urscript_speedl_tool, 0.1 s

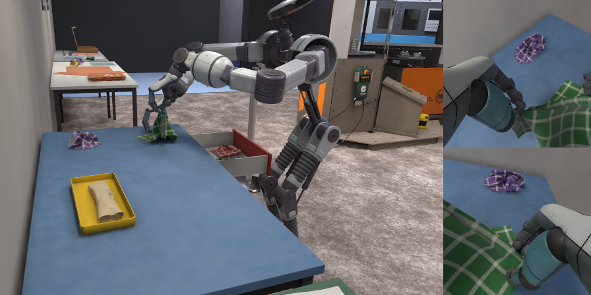R -315 556 1858, 4 94 -35, -99 -1 -13, 37, tips 21 29 153, 30 87 155, 6 85 155. L -265 414 1705, 3 100 1, 93 -4 37, 0, tips 22 -51 152, 32 -66 154, 5 -65 153. Base. Camera 1433, 1 33 94, 100 -4 0

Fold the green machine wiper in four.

speedl(in_tool([0.001, 0.002, 0.004, 0.00, 0.00, 0.00]), a=5) # right
rq_move(198) # right
set_thumb([-0.002, 0.016, -0.001]) # right
set_index([0.000, -0.020, -0.001]) # right
set_middle([0.000, -0.014, 0.000]) # right
speedl(in_tool([0.000, 0.000, 0.000, 0.00, 0.00, 0.00]), a=5) # left
rq_move(255) # left
set_thumb([0.000, 0.000, 0.000]) # left
set_index([0.000, 0.000, 0.000]) # left
set_middle([0.000, 0.000, 0.000]) # left
set_base([0.000, 0.000, 0.00])
